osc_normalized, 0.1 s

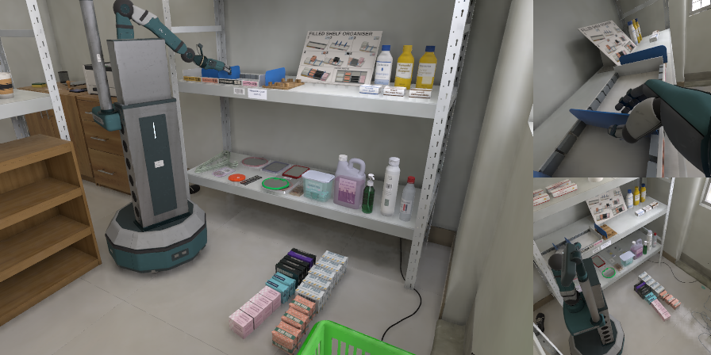R -34 -506 1001, 40 -77 -49, -91 -41 -9, 32, tips 15 24 124, 24 71 125, 6 71 125. Base. Camera -1817 622 1253, 72 -57 -40, -63 -78 -1

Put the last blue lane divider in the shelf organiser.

[0.001, 0.000, 0.012, 0.000, 0.000, 0.000, 0.33, 0.000, 0.000, 0.000, 0.000, 0.000, 0.000, 0.000, 0.000, 0.000, 0.000, 0.000, 0.000]
